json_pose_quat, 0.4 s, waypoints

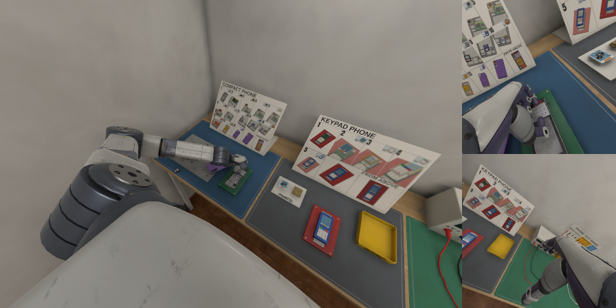R 405 -425 1266, 0 0 -100, 100 0 0, 96, tips 15 -12 123, 21 106 124, 4 106 125, -13 107 122, -28 104 102. L 488 280 865, -3 -23 -97, -100 -6 4, 15, tips 17 -25 107, 18 -66 108, 7 -44 65, -10 -42 58, -22 -41 52. Head 39 50. Camera 110 48 1540, 50 40 -77, 62 -78 0
{"right": {"position": [0.405, -0.425, 1.266], "rotation": [0.000, 0.707, 0.707, 0.000], "gripper": 0.096, "thumb": [0.015, -0.012, 0.123], "index": [0.021, 0.106, 0.124], "middle": [0.004, 0.106, 0.125], "ring": [-0.013, 0.107, 0.122], "little": [-0.028, 0.104, 0.102]}, "left": {"position": [0.488, 0.280, 0.865], "rotation": [0.092, 0.725, -0.679, 0.069], "gripper": 0.015, "thumb": [0.017, -0.025, 0.107], "index": [0.018, -0.066, 0.108], "middle": [0.007, -0.044, 0.065], "ring": [-0.010, -0.042, 0.058], "little": [-0.022, -0.041, 0.052]}, "head": [0.673, 0.873]}

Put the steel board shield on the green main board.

{"left": {"gripper": 0.020, "thumb": [0.017, -0.021, 0.108], "index": [0.017, -0.070, 0.108], "little": [-0.021, -0.041, 0.052]}}
